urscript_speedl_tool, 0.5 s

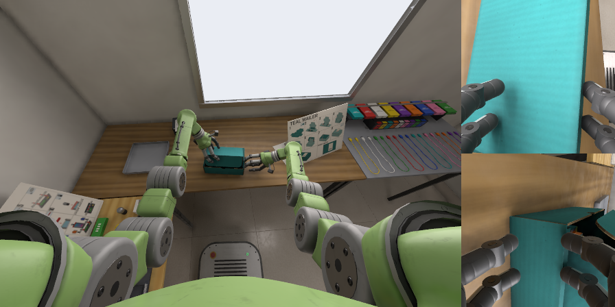R 104 769 458, -83 56 -1, -56 -83 -3, 39, tips 19 -25 146, 18 29 147, -18 30 147, -18 -26 146. L -86 695 494, 43 90 -8, 3 -10 -99, 71, tips 19 47 147, 18 -39 147, -18 -48 146, -18 51 147. Base. Camera 832, 0 82 58, 100 0 0

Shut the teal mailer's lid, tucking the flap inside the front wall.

speedl(in_tool([0.001, 0.000, 0.000, 0.00, 0.00, 0.00]), a=5) # right
rq_move(209) # right
set_thumb([0.000, 0.000, 0.000]) # right
set_index([0.000, -0.007, -0.004]) # right
set_middle([0.000, -0.008, -0.003]) # right
set_ring([0.000, 0.000, 0.000]) # right
speedl(in_tool([-0.002, -0.006, 0.005, 0.11, 0.00, 0.04]), a=5) # left
rq_move(154) # left
set_thumb([0.000, -0.006, -0.001]) # left
set_index([0.000, 0.009, -0.001]) # left
set_middle([0.000, 0.006, 0.000]) # left
set_ring([0.000, -0.010, 0.000]) # left
set_base([0.000, 0.000, 0.000])
